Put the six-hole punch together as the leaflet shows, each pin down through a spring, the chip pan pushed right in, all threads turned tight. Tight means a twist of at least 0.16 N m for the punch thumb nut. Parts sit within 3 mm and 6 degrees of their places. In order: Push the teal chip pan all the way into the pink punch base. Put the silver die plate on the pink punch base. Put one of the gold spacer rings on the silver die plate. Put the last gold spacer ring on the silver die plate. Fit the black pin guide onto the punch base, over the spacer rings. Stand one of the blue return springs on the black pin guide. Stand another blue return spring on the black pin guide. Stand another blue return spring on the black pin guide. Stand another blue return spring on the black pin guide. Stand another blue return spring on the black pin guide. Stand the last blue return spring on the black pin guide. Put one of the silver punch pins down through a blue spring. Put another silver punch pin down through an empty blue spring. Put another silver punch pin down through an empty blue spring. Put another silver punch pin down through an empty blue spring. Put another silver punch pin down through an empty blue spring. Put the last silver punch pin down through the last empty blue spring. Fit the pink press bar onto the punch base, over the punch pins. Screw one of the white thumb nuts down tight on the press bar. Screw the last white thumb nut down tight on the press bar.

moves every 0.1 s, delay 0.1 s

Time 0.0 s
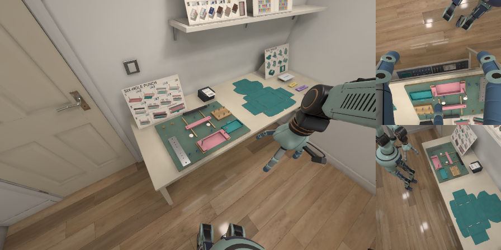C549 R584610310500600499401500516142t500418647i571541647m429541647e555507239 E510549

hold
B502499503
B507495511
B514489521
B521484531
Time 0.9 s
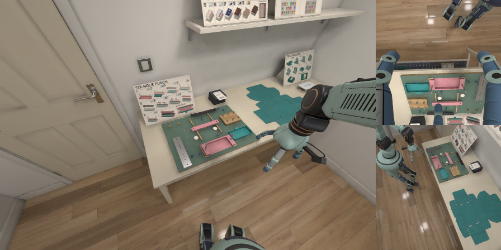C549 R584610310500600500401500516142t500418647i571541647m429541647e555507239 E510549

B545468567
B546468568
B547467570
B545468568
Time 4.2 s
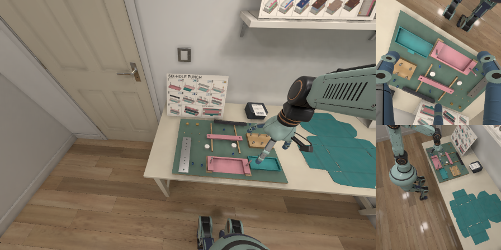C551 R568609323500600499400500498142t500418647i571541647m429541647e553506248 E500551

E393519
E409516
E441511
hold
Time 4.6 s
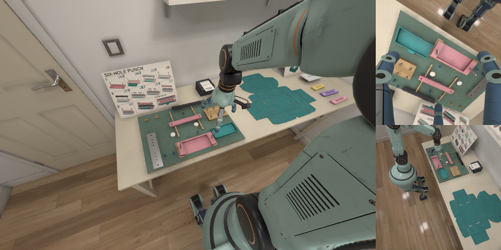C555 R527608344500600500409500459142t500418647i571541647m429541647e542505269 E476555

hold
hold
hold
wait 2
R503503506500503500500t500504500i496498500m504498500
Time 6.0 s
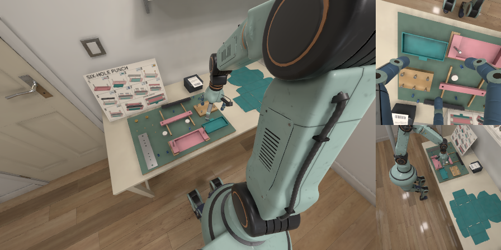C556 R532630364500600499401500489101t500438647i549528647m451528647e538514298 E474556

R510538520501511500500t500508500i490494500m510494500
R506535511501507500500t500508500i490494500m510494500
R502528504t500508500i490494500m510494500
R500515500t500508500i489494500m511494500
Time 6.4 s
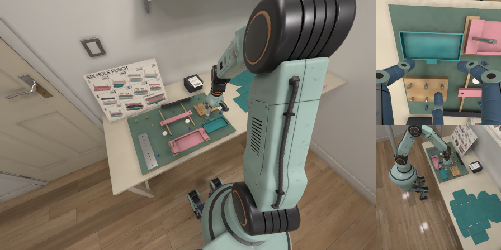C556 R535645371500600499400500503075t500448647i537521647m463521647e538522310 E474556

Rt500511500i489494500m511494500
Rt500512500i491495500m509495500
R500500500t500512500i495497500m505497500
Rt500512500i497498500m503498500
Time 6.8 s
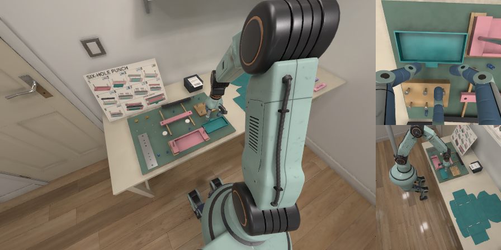C556 R535648371500600500400500502048t500462647i525514647m475514647e538522310 E474556

Rt500503499i495497498m505497498
Rt500512495i483490492m517490492
R500501500t500503499i497498499m504498499
R503508501t500511498i490494496m510494496
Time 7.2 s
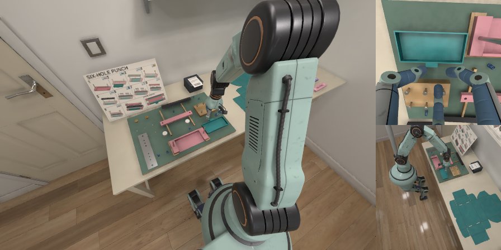C556 R535648371500600500400500502023t500474644i514508643m486508643e538522310 E474556

R507515501500501500500t500499503i509505504m491505504
R509519502500502500500
R509520502
R507519502500501500500
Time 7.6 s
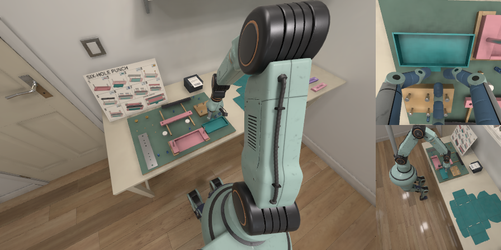C556 R538655371500600500400500504032t500475647i520511646m480511646e539526315 E474556

R504516501
R502514500
R500513500
R500508500
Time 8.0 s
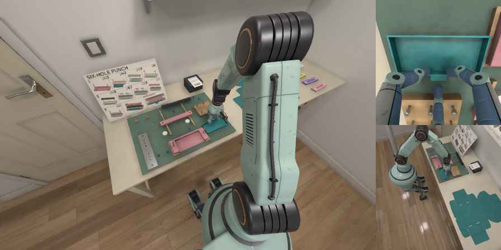C556 R539662372500600500400500505036t500474647i522513647m478513647e539530319 E474556

hold
hold
hold
Rt500505500i496498500m504498500
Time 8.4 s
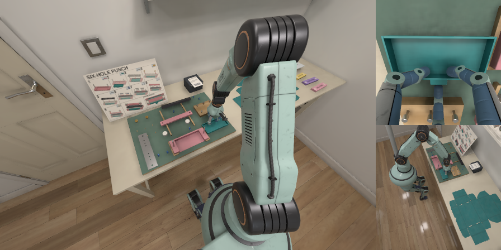C556 R539663372500600500400500505036t500474647i522513647m478513647e539530320 E474556

Rt500506500
Rt500506500i495497500m504497500
Rt500506500i495497500m504497500
Rt500506500i495497500m505497500
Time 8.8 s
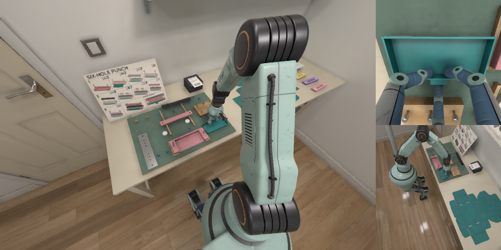C556 R539663372500600500400500505025t500480647i517510647m482510647e539530320 E474556

Rt500506500i498499500m500500499
Rt500507499i500500499m500500499
Rt500508498
Rt500508499
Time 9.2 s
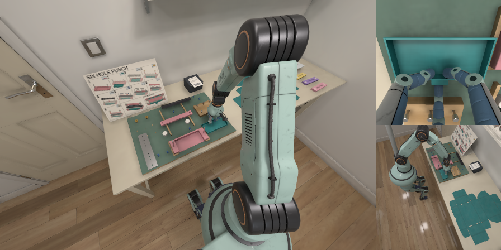C556 R540663372500600500400500505021t500486648i516509646m481512647e539530320 E474556

Rt500504498i497499499m505496498
Rt500509495i489494495m513491494
Rt500514491i482490490m520487488
R499499500t500514492m520487488
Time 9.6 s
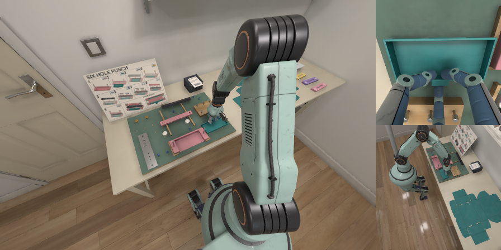C556 R539663372500600500400500505013t500489646i510504643m482512647e539530320 E474556

R499488499500501500500t500510495i494500498m517489491
R499476498500503500500i496504500m516487491
R497468493500511500500i495505500m516486491
R494465488499521500500i493504498m516484490
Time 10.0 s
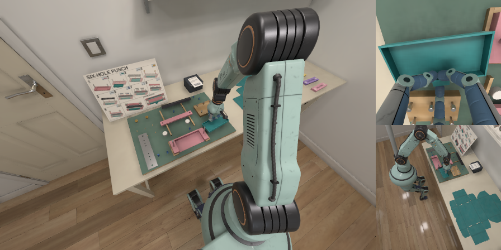C556 R539654370500600500401500513012t500490645i509502643m483513647e539525314 E474556

R491471484499527500500t500510494i490503496m518483488
R490480483500529500500t499512493i489502495m520481486
R489487482499531500500t499509495i491506497m516483489
R489491481499532500500t500511494i490509498m517480488
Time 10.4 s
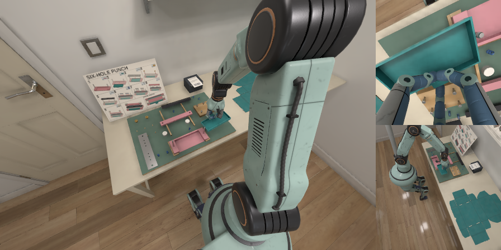C556 R535644364500600500415500553011t500492644i508498641m481514647e538518303 E474556

R488494480499532500500t500512493i489500494m520479486
R487496479499532501500m525483486
R487498479499531501500t500511494
R488498481500531500500t500511494i489499495m521487488
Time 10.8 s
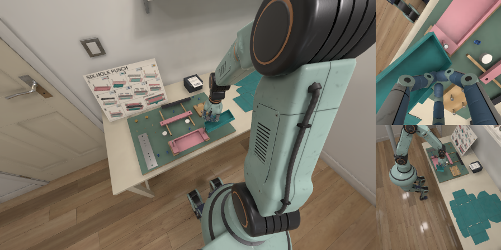C556 R530642355500600500450500586000t500494643i506503641m493504641e537514297 E474556

R490499483500531500500t500510494i489495494m509495495
R490500483499531500500t500497503i505504506m494504506
R490500482499532501500t500499503i504503505m495503505
R490500482500531501500i502502504m497501504
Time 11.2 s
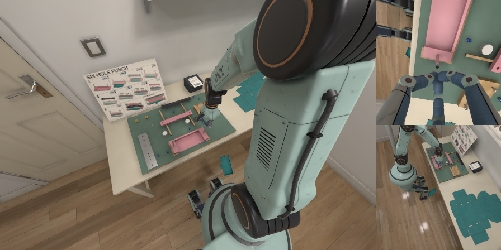C556 R526641347500600500495500600004t500492646i510505645m490506645e536512292 E474556

R490501482500531500500t500503501i498499502m501499502
R492501486500526500500t500503500i496498500m503498500
R496501494i495498500m504497500
Ri495497500m505497500
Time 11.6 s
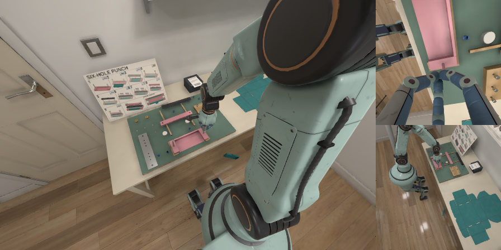C556 R522642342500600500529500596002t500494647i508505647m491505647e536511289 E474556

R500500500499500500500i495497499m505497500
Rt500504499i495497497m504498498
Rt500506497i493496495m506497496
Rt500506497i493496496
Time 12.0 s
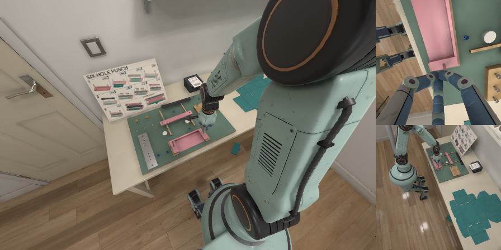C556 R522642342500600499529500596000t500494648i507504648m493504647e536511289 E474556

hold
hold
hold
Ri494496496
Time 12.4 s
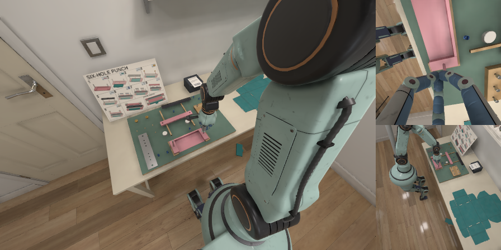C556 R522642342500600499529500596000t500494647i507504648m493505647e536511289 E474556

Rm505497497
R500497500t500504497
R500487500
R500477500t500504498i494497497
R500472499
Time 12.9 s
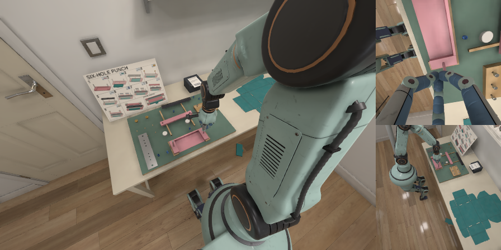C556 R522636342500600500529500596000t500494647i507504647m493504647e537509285 E474556

R500474500
R500485500
R500496500
Rt500504498
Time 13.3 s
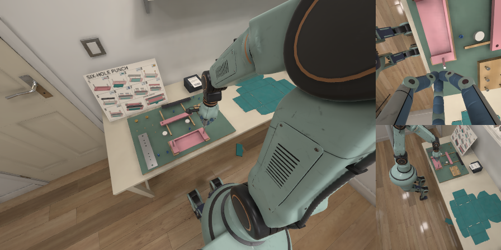C556 R522629342500600500529500596000t500494647i507505647m493505647e538507280 E474556

hold
Ri495497497
Rm504498497 B499498500
Rt500503498 B498496499
B498494497
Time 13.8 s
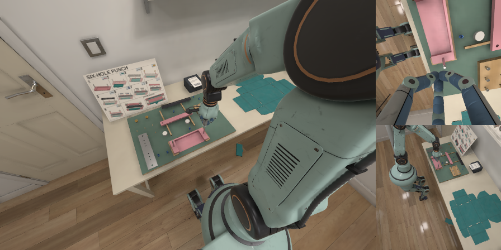C556 R523629342500600499529500596000t500494647i507505647m493505647e539507280 E474556

B497491497
Ri495498497 B495488496
B494485495
Rt500503498 B493483494
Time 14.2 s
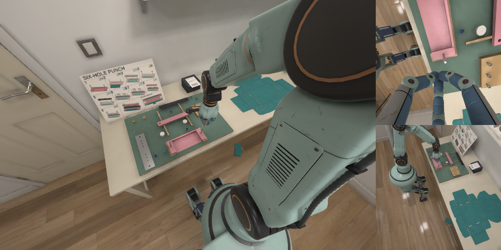C556 R523629342500600499529500596000t500494647i507505647m493505646e540507280 E474556

B492481494
B491479493
B491477492
B490474492
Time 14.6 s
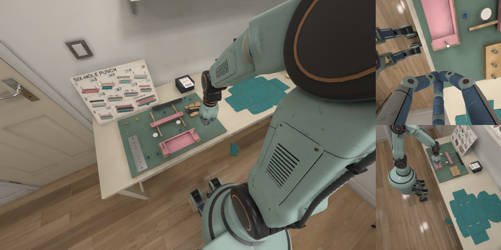C556 R522629342500600499529500596000t500494646i507505647m493505646e540507280 E474556

B489472491
B488470490
B487469490
B486468489
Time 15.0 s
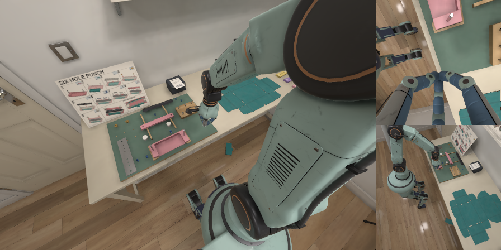C556 R522629342500600499529500596000t500494646i507505647m493505646e540507280 E474556

B486467489
B486465488
B485463488
B485463488
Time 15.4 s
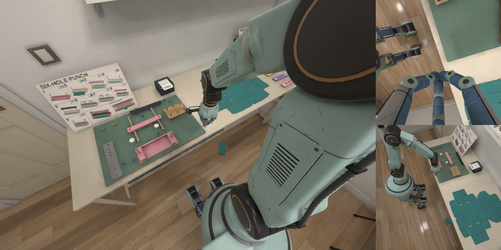C556 R522629342500600499529500596000t500494646i507505647m493505646e541507280 E474556

B484462487
B484461487
B484461487
B484461487
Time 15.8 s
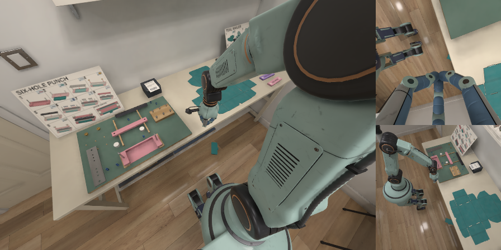C556 R522629342500600499529500596000t500494646i507505647m493505646e540507280 E474556

B484460487
Rt500502498 B484461487
B484462487
Ri496499498 B484461487
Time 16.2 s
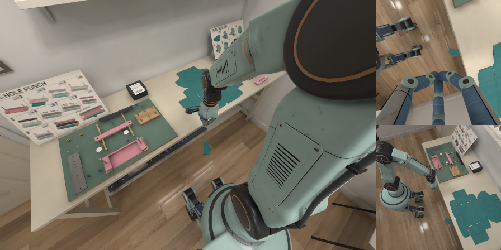C556 R522629342500600499529501596000t500494646i506505647m493505646e541507280 E474556

Ri496499498 B485462488
Rt500503499 B485463488
B485464488
Rm505498498 B485465488
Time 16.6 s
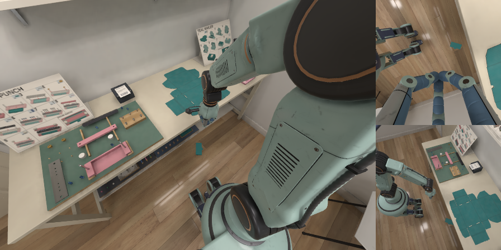C556 R522629342500600499529501596000t500493646i507505647m493504646e541507280 E474556

B486467489
B487469490
B488470490
B489472490
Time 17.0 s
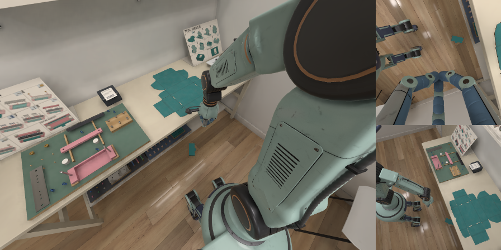C556 R522629342500600499529500596000t500494646i507505647m493505646e540507280 E474556

B489473491
Ri495498498 B490475492
B491477493
B492479493
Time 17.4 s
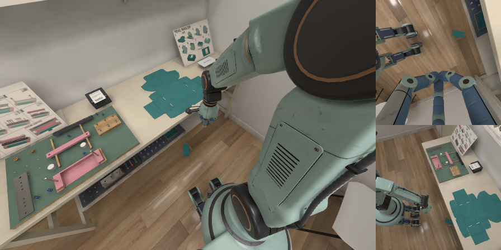C556 R522629342500600499529500596000t500494646i507505647m493505646e539507280 E474556

Rm505497498 B493482494
B493484494
B494486495
B496489496
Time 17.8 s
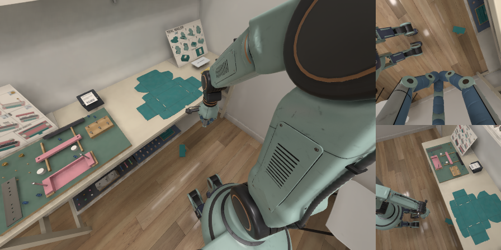C556 R522629342500600499529500596000t500493646i507505647m493504647e539507280 E474556

B497492498
B498494498
hold
hold
